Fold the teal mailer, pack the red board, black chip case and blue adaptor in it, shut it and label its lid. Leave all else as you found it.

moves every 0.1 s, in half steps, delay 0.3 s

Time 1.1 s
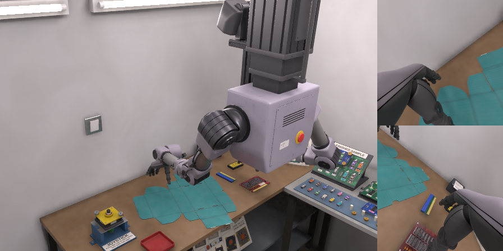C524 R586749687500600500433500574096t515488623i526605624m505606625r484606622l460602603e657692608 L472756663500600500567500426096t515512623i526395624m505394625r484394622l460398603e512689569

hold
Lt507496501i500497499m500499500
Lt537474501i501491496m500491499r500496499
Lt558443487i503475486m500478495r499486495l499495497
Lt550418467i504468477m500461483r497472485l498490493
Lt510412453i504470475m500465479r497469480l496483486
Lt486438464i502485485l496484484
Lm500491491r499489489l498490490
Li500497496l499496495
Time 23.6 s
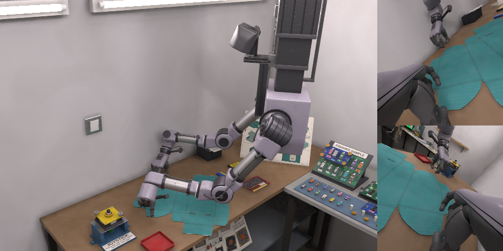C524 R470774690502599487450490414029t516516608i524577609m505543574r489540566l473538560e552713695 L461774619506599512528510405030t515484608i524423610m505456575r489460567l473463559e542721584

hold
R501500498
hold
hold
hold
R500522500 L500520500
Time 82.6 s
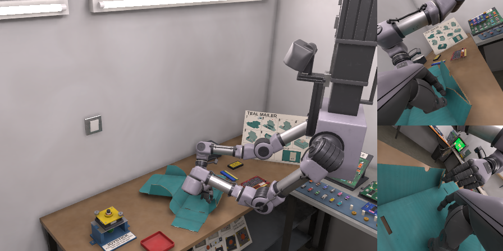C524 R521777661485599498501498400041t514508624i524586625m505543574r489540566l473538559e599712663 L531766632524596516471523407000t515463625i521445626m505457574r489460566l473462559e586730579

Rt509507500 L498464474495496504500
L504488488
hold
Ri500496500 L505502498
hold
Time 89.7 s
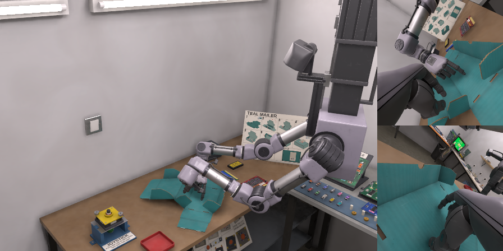C524 R521777661485599498500498400044t513510624i525595625m505543574r489540566l473538559e599712663 L504753631471592527462515409000t511466623i521446626m505457574r489460566l473462559e582728577

R507470504 Lt501510501i501490500
R500456500t499503500 Lt501510500i501490499
R499462497t496505500 Lt501511500i501490499
R501482498t496505500 Lt501511500i501490500
Rt497503500 Lt501510500i501491500
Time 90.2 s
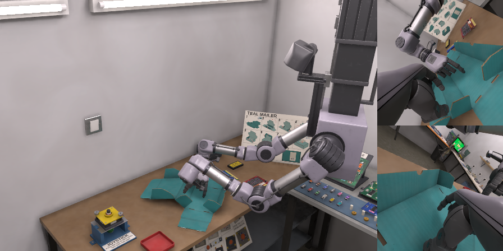C524 R524772661486599497500497400049t520501624i524587626m505543574r489540566l473538559e601715662 L504750631472592527462515409021t514478624i523428627m505457574r489460566l473462559e581727578

Li501495500
Lt500503500
hold
hold
L497500501
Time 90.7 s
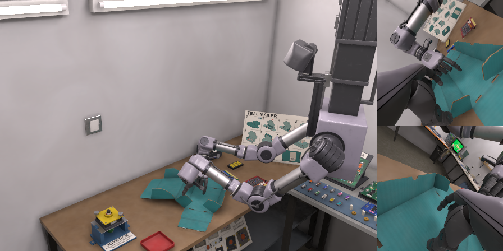C524 R524769660486599497500497400044t515506625i524587626m505543574r489540566l473538559e602715661 L504750631471592527462515409041t515491624i524416626m505457574r489460566l473462559e581727578

L496500503
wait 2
L500500500
R500500500
R497498510502506501500t500501500i500498500 L507506499498502499500
R492492536502520505500t500503500i500496500 L526522498491508495500
R489490560501532507500i500496500 L544536498488516493500
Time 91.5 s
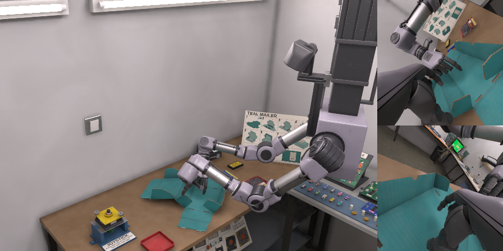C524 R524769660486599497500497400044t515506625i524587626m505543574r489540566l473538559e602715661 L504750631472592527462515409042t515492624i524415626m505457574r489460566l473462559e581726578

R488488570502536508500i500495500 L552540500487518491500
R487488568502536508500t500502500i500495500 L543532500489514492500
R486488565502536508500t500502500i500495500 L522518498493508496500
R486488565502536508500t500502500i500495500
R483486566502534508500t500503500i500495500
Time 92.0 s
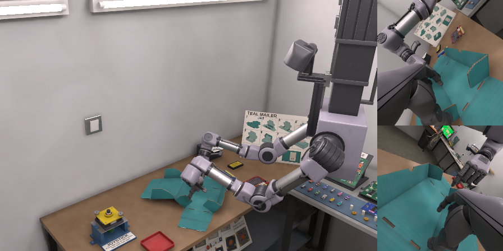C524 R521766672482598501480498402039t515509625i524582626m505543574r489540566l473538559e605719666 L512757630478595522454510412042t515492624i524415626m505457574r489460566l473462559e584728580

R484486569502536508500t500503500i500495500
R486488565502536508500t500503500i500494500
R489490555503530506500t500504500i500495500
R494496528501516503500t500504500i500494500
Rt500505500i500494500
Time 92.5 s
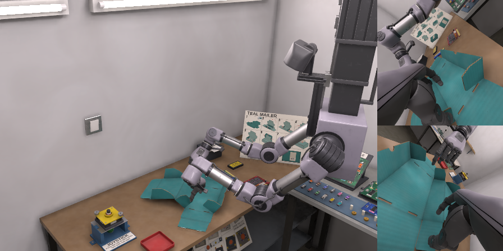C524 R517762692476596512445497416031t515513625i523574626m505543574r489540566l473538559e610722673 L515759630480596520451508413042t515492624i524415626m505457574r489460566l473462559e585729581

Rt500505500i500494500 L500500500
Rt500505500i500494500
Rt500505500i500494500
Rt500505500i500494500
Rt500506500i500494500
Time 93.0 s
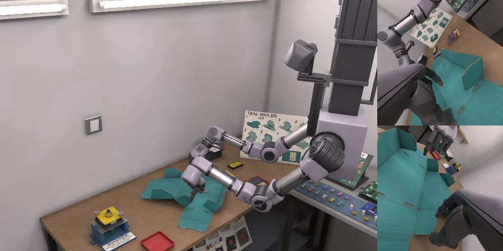C524 R516761698476596515437496423020t515519625i522564626m505543574r489540566l473538559e611723675 L515759630480596520452508413042t515492624i524415626m505457574r489460566l473462559e585728581

Rt500506500i500494500 B500496503
Rt500506500i500494500 B499485510
Rt500506500i500493500 B497473519
Rt500506500 B497466524
Rt500506500 B497471520
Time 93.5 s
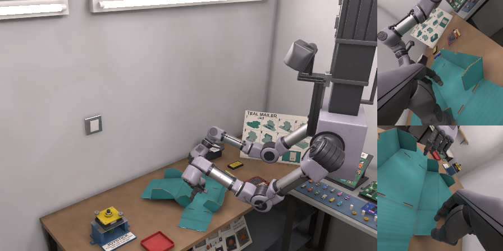C524 R515761697476596514438496422007t515527625i521556626m505543574r489540566l473538559e611723676 L515759630480596520452508413042t515492624i524415626m505457574r489460566l473462559e585728581

Rt500506500 B499487509
Rt500506499
Rt500506500
Rt500506500
Rt500506500
